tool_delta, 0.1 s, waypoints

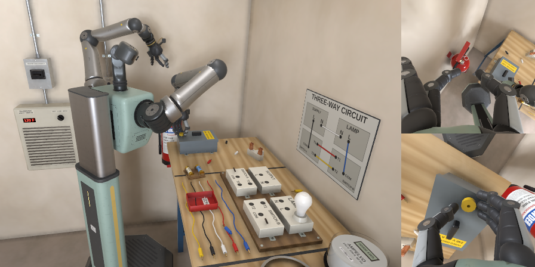R -95 614 1509, 1 100 -1, -68 1 73, 36, tips 0 -28 145, 23 25 147, 0 26 147, -23 25 146. L -216 263 1741, 42 84 36, 66 -1 -75, 27, tips 0 24 145, 23 -102 130, 0 -21 146, -23 -102 130. Base. Camera 721, 1 38 93, 100 -2 0

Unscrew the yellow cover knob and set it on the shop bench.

R500500502500500560498t500502500i500499500m500498500r500499500 L500500500500500499501t500500500i500498499m500499500r500498499 B500500500
